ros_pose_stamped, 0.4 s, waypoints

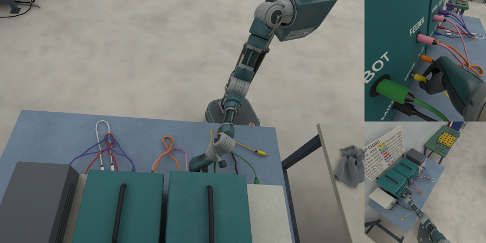R 565 -623 62, 50 -8 -86, -30 -95 -9, 5, tips 16 33 124, 15 61 125, 7 45 63, -10 43 56, -22 42 51. Base. Camera 788 -855 1108, -44 22 -87, 31 95 8
pose: {position: {x: 0.5650, y: -0.6228, z: 0.0618}, orientation: {x: -0.952, y: 0.156, z: -0.263, w: 0.002}}
gripper: {position: 0.0047}
thumb: {thumb_x: 0.0165, thumb_y: 0.0334, thumb_z: 0.1237}
index: {index_x: 0.0155, index_y: 0.0609, index_z: 0.1249}
middle: {middle_x: 0.0068, middle_y: 0.0454, middle_z: 0.0626}
ring: {ring_x: -0.0100, ring_y: 0.0430, ring_z: 0.0558}
little: {little_x: -0.0218, little_y: 0.0417, little_z: 0.0509}
base: {forward: 0.0000, left: 0.0000, turn_left: 0.000}

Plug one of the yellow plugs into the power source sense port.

pose: {position: {x: 0.5703, y: -0.6243, z: 0.0634}, orientation: {x: -0.952, y: 0.156, z: -0.263, w: 0.002}}
gripper: {position: 0.0000}
thumb: {thumb_x: 0.0161, thumb_y: 0.0464, thumb_z: 0.1198}
index: {index_x: 0.0178, index_y: 0.0467, index_z: 0.1199}
middle: {middle_x: 0.0067, middle_y: 0.0455, middle_z: 0.0629}
ring: {ring_x: -0.0102, ring_y: 0.0433, ring_z: 0.0557}
little: {little_x: -0.0211, little_y: 0.0409, little_z: 0.0514}
base: {forward: -0.0001, left: 0.0000, turn_left: -0.001}
